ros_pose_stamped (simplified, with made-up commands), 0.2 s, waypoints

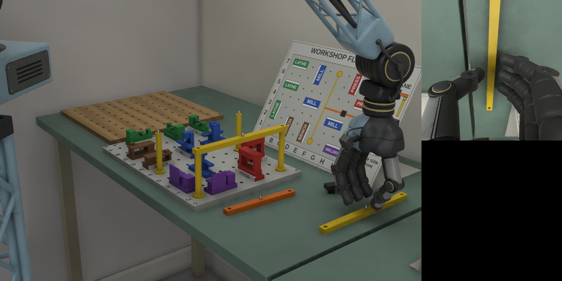R 278 -756 31, 1 2 -100, 61 79 2, 24, tips 0 -25 176, 30 23 179, 0 22 178, -30 22 178. Camera -813 -743 539, 90 26 -35, 28 -96 0
pose: {position: {x: 0.2784, y: -0.7558, z: 0.0312}, orientation: {x: -0.322, y: -0.947, z: -0.010, w: 0.000}}
gripper: {position: 0.0237}
thumb: {thumb_x: 0.0000, thumb_y: -0.0246, thumb_z: 0.1763}
index: {index_x: 0.0303, index_y: 0.0229, index_z: 0.1787}
middle: {middle_x: 0.0000, middle_y: 0.0224, middle_z: 0.1784}
ring: {ring_x: -0.0303, ring_y: 0.0225, ring_z: 0.1781}

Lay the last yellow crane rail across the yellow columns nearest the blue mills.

pose: {position: {x: 0.2777, y: -0.7555, z: 0.0139}, orientation: {x: -0.322, y: -0.947, z: -0.009, w: -0.004}}
gripper: {position: 0.0238}
index: {index_x: 0.0303, index_y: 0.0224, index_z: 0.1786}
middle: {middle_x: 0.0000, middle_y: 0.0225, middle_z: 0.1784}
ring: {ring_x: -0.0303, ring_y: 0.0226, ring_z: 0.1780}
